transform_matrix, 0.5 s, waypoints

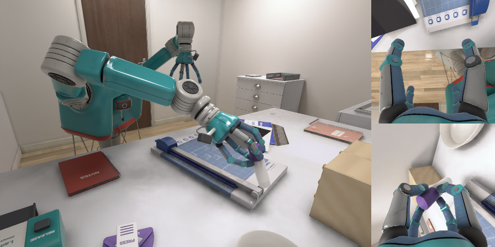R 725 -471 163, 81 -22 -54, -18 79 -59, 26, tips 0 -21 122, 18 0 122, 0 18 122, -21 0 122. L 447 1 267, 0 0 -100, 0 -100 0, 126, tips 0 73 123, 73 0 123, 0 -73 123, -73 0 123. Camera 656 -879 376, -21 92 -34, 97 23 1
right matrix: -0.556 -0.179 0.812 0.725 -0.576 0.787 -0.221 -0.471 -0.599 -0.590 -0.541 0.163; gripper: 0.026; thumb: 0.000 -0.021 0.122; index: 0.018 0.000 0.122; middle: 0.000 0.018 0.122; ring: -0.021 0.000 0.122
left matrix: 1.000 0.001 -0.002 0.447 0.001 -1.000 0.000 0.001 -0.002 0.000 -1.000 0.267; gripper: 0.126; thumb: 0.000 0.073 0.123; index: 0.073 0.000 0.123; middle: 0.000 -0.073 0.123; ring: -0.073 0.000 0.123

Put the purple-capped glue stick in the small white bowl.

right matrix: -0.635 -0.055 0.770 0.740 -0.486 0.803 -0.344 -0.586 -0.600 -0.593 -0.537 0.160; gripper: 0.011; thumb: 0.000 -0.014 0.119; index: 0.011 -0.002 0.119; middle: -0.002 0.012 0.119; ring: -0.009 -0.002 0.117
left matrix: 1.000 0.001 -0.001 0.447 0.001 -1.000 0.001 0.002 -0.001 -0.001 -1.000 0.267
